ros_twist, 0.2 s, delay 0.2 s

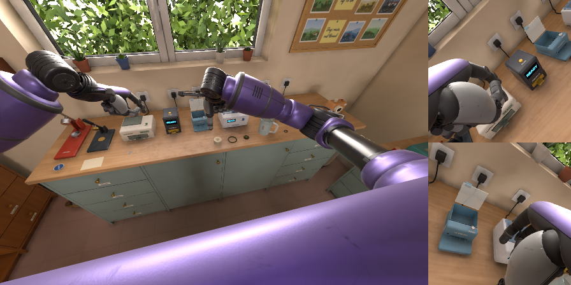R 814 -166 171, 8 -1 -100, 93 -37 8, 80, tips 27 9 218, 27 154 220, 11 76 130, -17 70 116, -37 68 105. L 778 267 234, 0 0 -100, -97 26 0, 0, tips 57 -137 166, 51 -192 212, 9 -70 112, -18 -66 103, -38 -66 96. Camera 121 -17 690, 68 -15 -72, -22 -98 0

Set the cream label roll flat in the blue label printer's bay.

right_twist: {linear: {x: -0.061, y: -0.031, z: -0.088}, angular: {x: 0.01, y: 0.03, z: -0.20}}
right_gripper: {position: 0.055}
right_thumb: {thumb_x: 0.000, thumb_y: 0.033, thumb_z: 0.000}
right_index: {index_x: 0.000, index_y: -0.045, index_z: 0.000}
right_middle: {middle_x: 0.000, middle_y: 0.000, middle_z: 0.000}
right_ring: {ring_x: 0.000, ring_y: 0.000, ring_z: 0.000}
right_little: {little_x: 0.000, little_y: 0.000, little_z: 0.000}
left_twist: {linear: {x: 0.000, y: 0.000, z: 0.000}, angular: {x: 0.00, y: 0.00, z: 0.00}}
left_gripper: {position: 0.000}
left_thumb: {thumb_x: 0.000, thumb_y: 0.000, thumb_z: 0.000}
left_index: {index_x: 0.000, index_y: 0.000, index_z: 0.000}
left_middle: {middle_x: 0.000, middle_y: 0.000, middle_z: 0.000}
left_ring: {ring_x: 0.000, ring_y: 0.000, ring_z: 0.000}
left_little: {little_x: 0.000, little_y: 0.000, little_z: 0.000}
